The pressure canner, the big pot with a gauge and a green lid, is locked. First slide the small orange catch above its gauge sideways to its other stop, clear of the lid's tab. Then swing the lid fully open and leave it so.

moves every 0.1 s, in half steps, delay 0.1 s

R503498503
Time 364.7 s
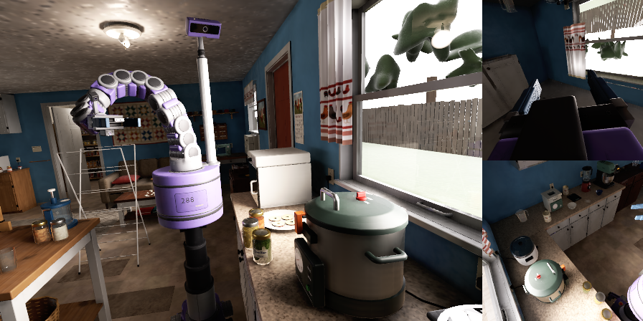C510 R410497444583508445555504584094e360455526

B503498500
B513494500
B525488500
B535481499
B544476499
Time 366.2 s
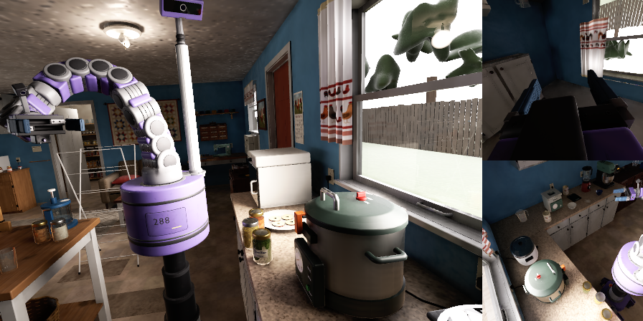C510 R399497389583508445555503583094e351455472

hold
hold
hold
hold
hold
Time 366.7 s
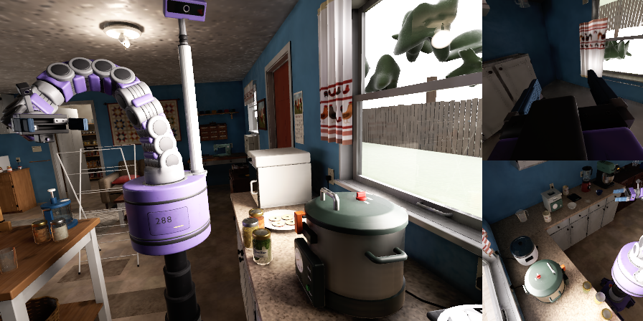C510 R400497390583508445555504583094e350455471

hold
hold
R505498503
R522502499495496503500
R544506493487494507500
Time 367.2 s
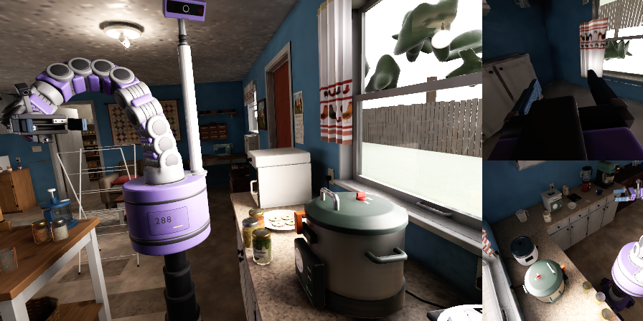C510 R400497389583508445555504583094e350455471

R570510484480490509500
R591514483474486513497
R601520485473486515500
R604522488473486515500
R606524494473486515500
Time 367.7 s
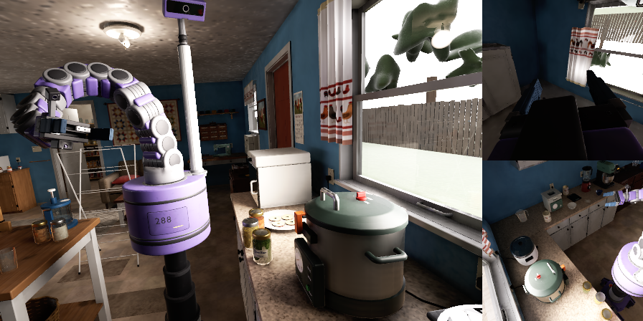C510 R422502385588506453543528586091e354461462

R607526498475488515500
R606528502475488515500
R605530509475486516500
R602532514477486516500
R601534518477488516497e546520451
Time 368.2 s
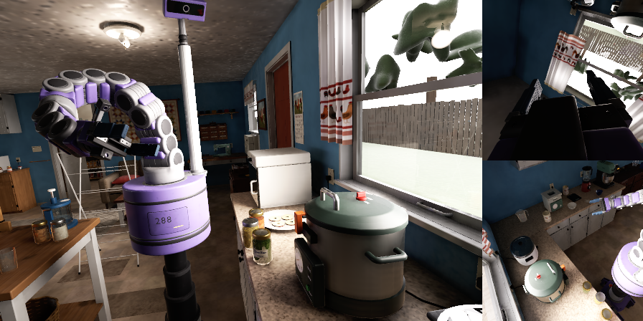C510 R450510384593509464526553581091e361472449

R600536522477486516500e553510448
R599540527480486517500e556512451
R598540529480486517500e557516455
R595542534478486518500e561512456
R595542540478484518500e566510459
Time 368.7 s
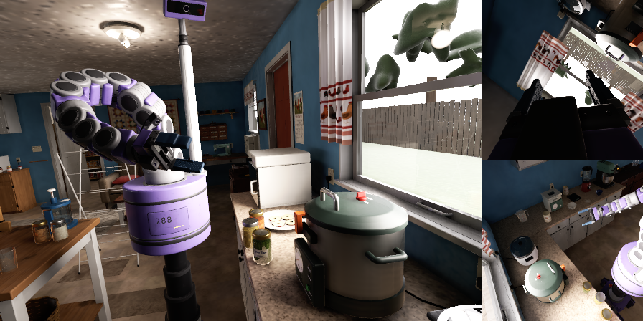C510 R478521389595517474507571570088e375477435

R594544545480484519497e569514462
R590544548480484519500e572512466
R587546552478482520500e573512469
R582548556478482520500e577514470
R579548559478480518500e576516475
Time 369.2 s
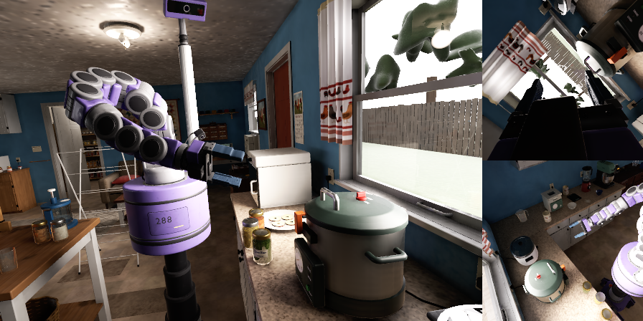C510 R503534401595529485483583553085e394481425

R575550562478480518500e575522479
R569548561478480518497e563534488
R555542556482482517500e549538496
R541530548487486514500e547518497
R532524544488486511500e566472492
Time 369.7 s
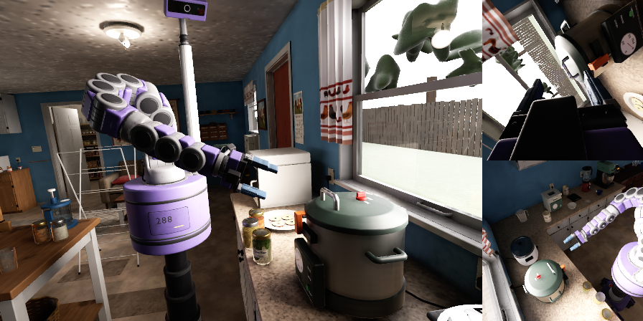C510 R521547416591542496462587532082e411489421

R532530546486486512500e592452489
R543540557481482515500e614454500
R549550570478476518500e637456513
R546552577478474518500e643458528
R539544573479476516500e627472536
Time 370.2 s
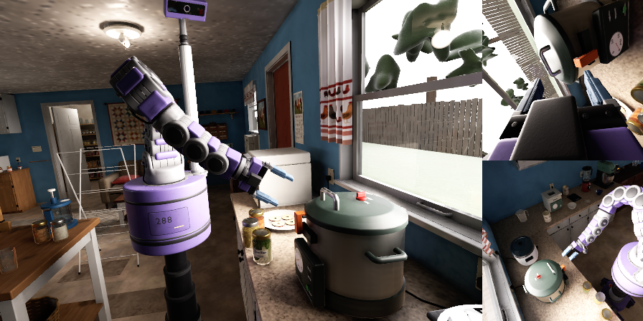C510 R533559432584554505446583509082e439479421

R526532555483480513500
R515520535489488507500
R502508518495494503500
hold
hold
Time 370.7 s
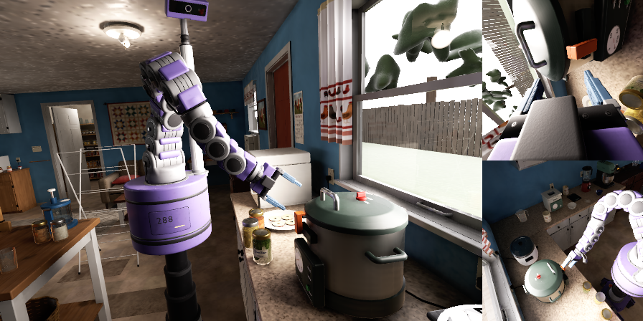C510 R539566443578562509439579492082e461475429

hold
hold
hold
R495494503
hold
hold
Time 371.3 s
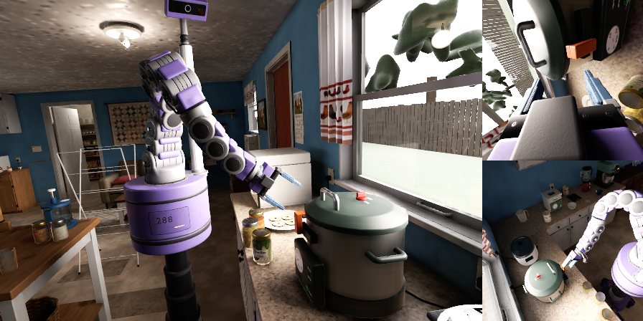C510 R538566443578562509439579492082e461474429

hold
R513508501
R527522500
R537530499502500500500
R539532499
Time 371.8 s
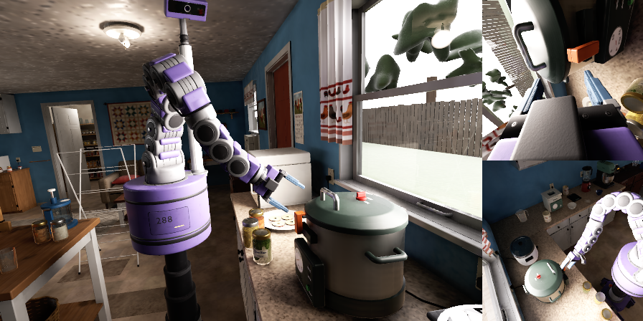C510 R543569442578562509439579492082e464476428

R531522490
R518510481
R506504474
R500498469
R501496465e478518479
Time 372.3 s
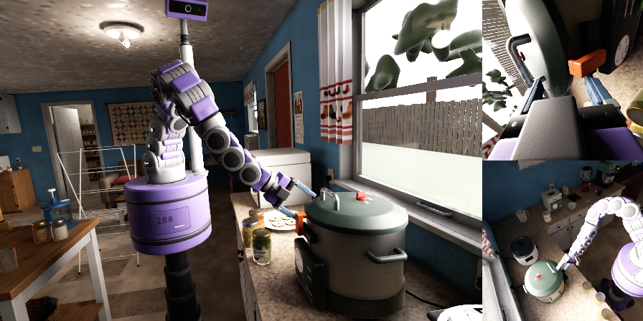C510 R549574437578562510439579493082e469483425

R500496467
R498498476
R500496484
hold
hold
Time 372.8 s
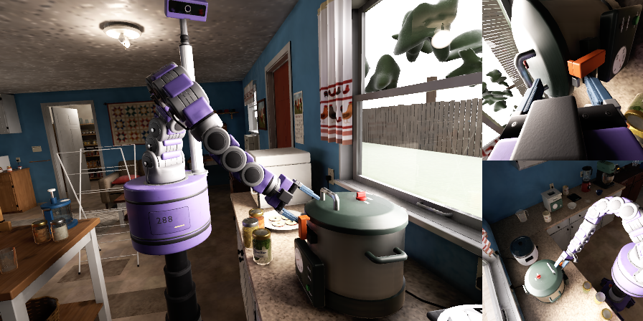C510 R550574431578562510438579494082e466486421

hold
R502496501
R505500511
R514506513498500499500
R517508512
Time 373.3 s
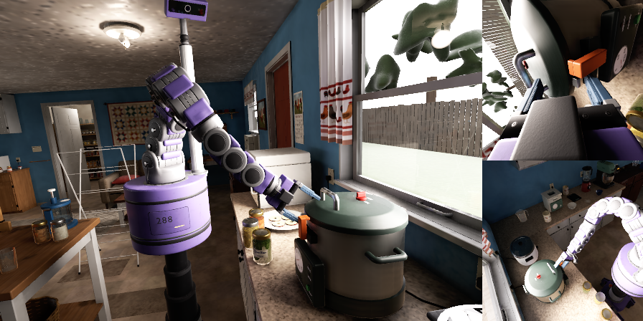C510 R551575432578562510438579494082e467486422

R512494507
R505474505
R500456502500500498500
R500442502499500496497
R505428503
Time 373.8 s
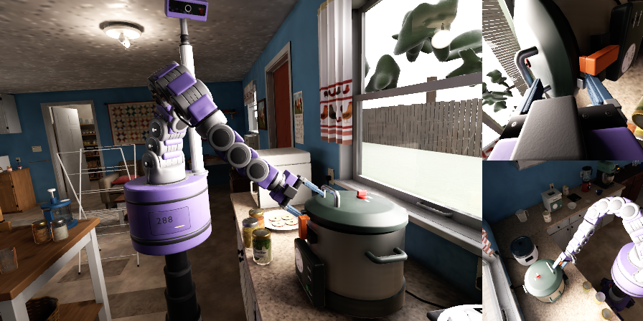C510 R554570433578562509439579493083e468484424

R511416503501502496500
R519404503500502494500
R526400504500500494500
R534400506500500494500
R540402504500500494500
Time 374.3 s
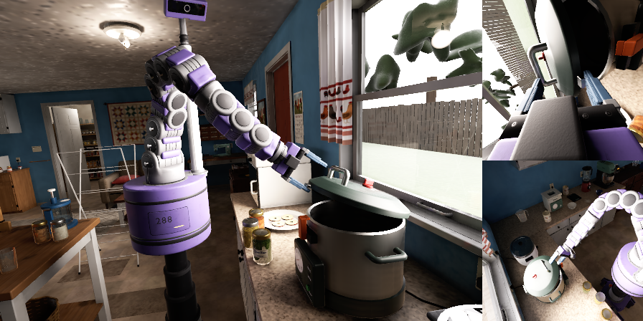C510 R558547434580560509441580493082e468465432

R547406505500500494500
R553412505500502494500
R559414506
R565420506
R576432508500500498500
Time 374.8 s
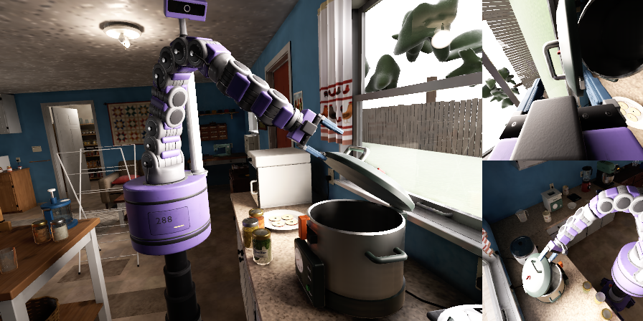C510 R572523435581557509443582494081e479449448

R584448508500500500500
R593464508500502500500
R595478509498502500500
R597490509
R601500510500500498500
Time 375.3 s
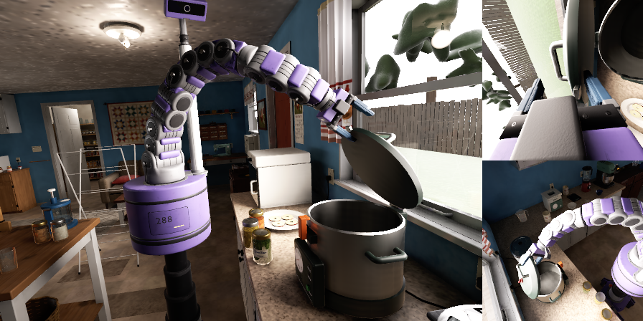C510 R597513438579560509440580493081e496449458

R599504510
R597506509e565564473
R589504509e564564474
R576500508500502492500
R559492506500502490500
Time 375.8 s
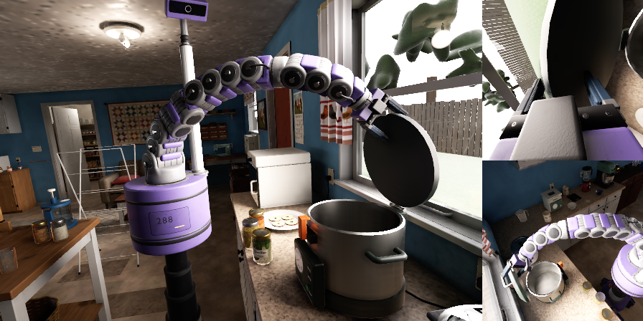C510 R623515441579560510440580493080e514465453

R544490503500500492500
R533488500500500492500
R529494499500502492500
R525492500500502494500
R516500500
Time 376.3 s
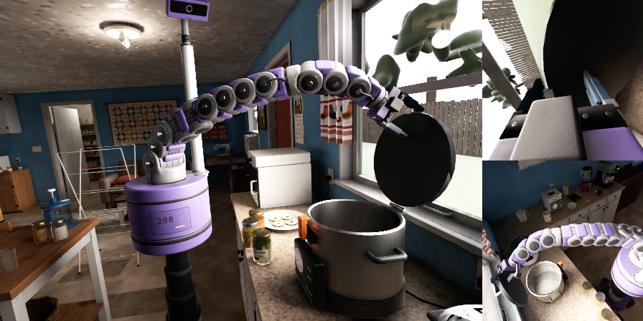C510 R636513443582556509444583494081e523476452

R508498498
hold
hold
R494496500500500498500
hold
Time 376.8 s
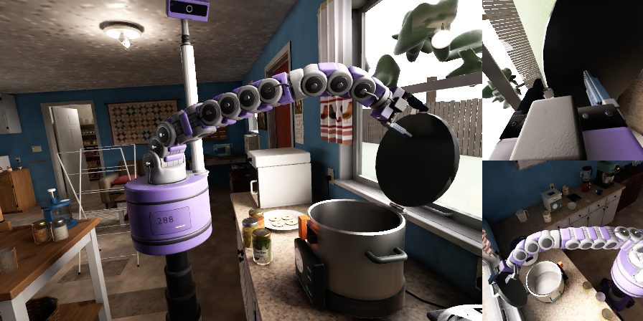C510 R638513442583555509445583494080e526481451

R492496502500500498504
R480488503
R465478500502500500513
R449466500
R437464497500498500500
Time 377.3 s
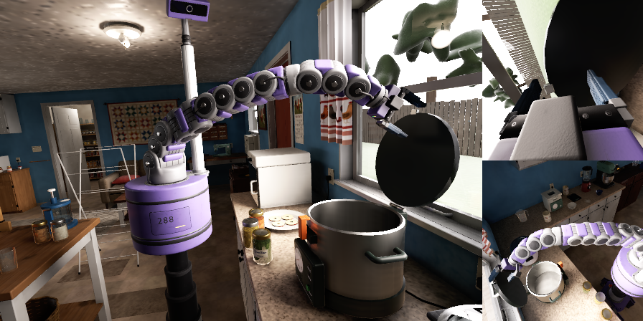C510 R634511442583554509446584495094e523475451

R425464498
R413474499
R403478498
R398480497
R406482497
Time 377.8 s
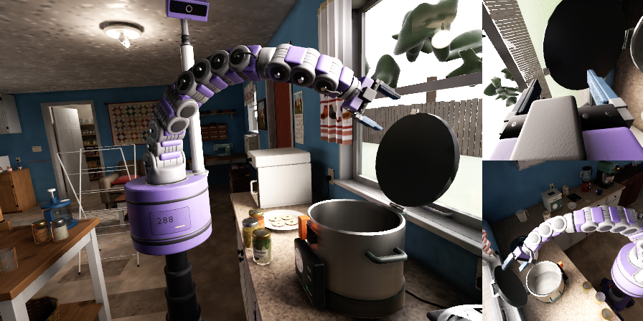C510 R611504439584553509447585494094e506456456

R421486497e459468516
R442490500
R461494501
R481496505
hold
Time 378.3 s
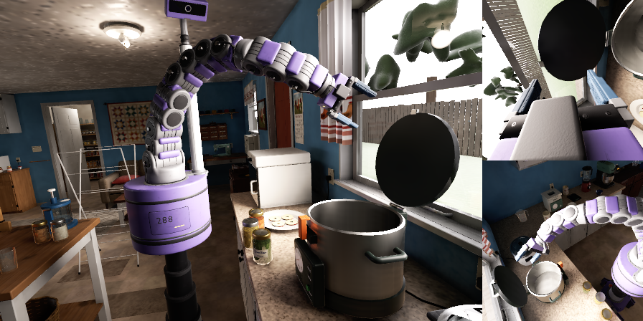C510 R595501437584554509446584494094e494446461

R497498503
hold
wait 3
R494496501
hold
hold
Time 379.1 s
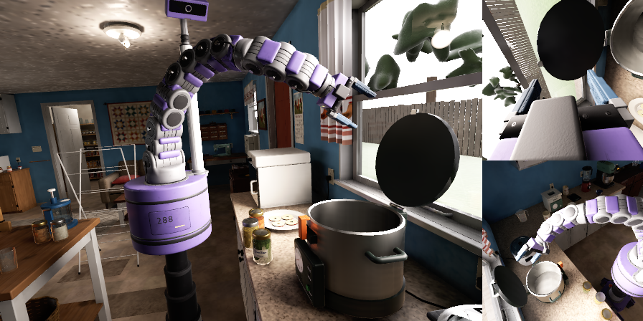C510 R595502437583555510446584494094e493445461

R497496503
hold
hold
hold
hold
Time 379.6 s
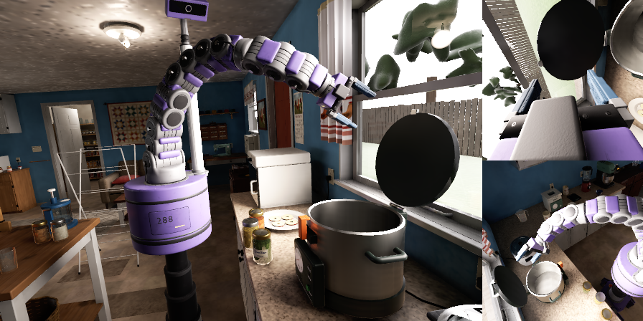C510 R595501438583555510446584494094e493445461

hold
hold
hold
hold
hold
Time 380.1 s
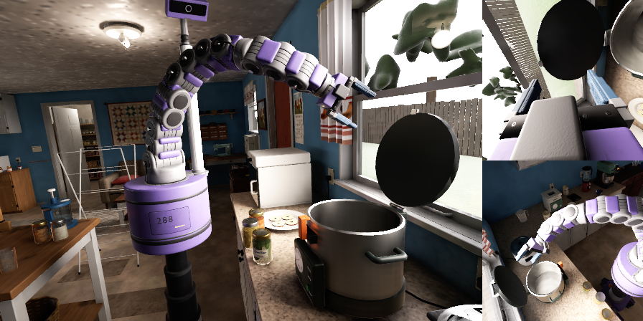C510 R595501438583555510446584494094e493445461

done
